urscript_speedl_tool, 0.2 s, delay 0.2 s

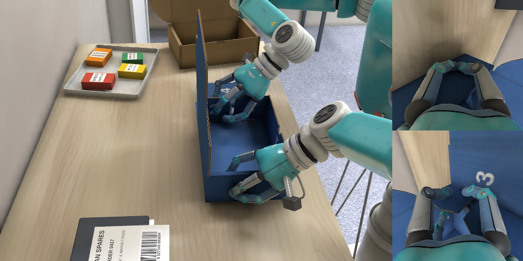R 59 522 755, -67 74 -8, 60 48 -64, 28, tips 0 -21 122, 20 0 123, 0 21 123, -21 0 122. L 76 539 521, -70 71 6, -50 -43 -75, 13, tips 0 7 122, 7 0 122, 0 -19 121, -19 0 121. Base. Camera 573, 0 61 79, 100 0 0

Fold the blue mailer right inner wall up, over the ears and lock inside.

speedl(in_tool([-0.009, -0.027, -0.073, -0.45, 0.21, 0.09]), a=5) # right
rq_move(166) # right
set_thumb([0.000, -0.007, 0.003]) # right
set_index([0.006, 0.000, 0.000]) # right
set_middle([0.000, 0.007, 0.002]) # right
set_ring([0.000, 0.000, 0.000]) # right
speedl(in_tool([0.000, 0.000, 0.000, 0.00, 0.00, 0.00]), a=5) # left
rq_move(255) # left
set_thumb([0.000, 0.000, 0.000]) # left
set_index([0.000, 0.000, 0.000]) # left
set_middle([0.000, 0.000, 0.000]) # left
set_ring([0.000, 0.000, 0.000]) # left
set_base([0.000, 0.000, 0.00])
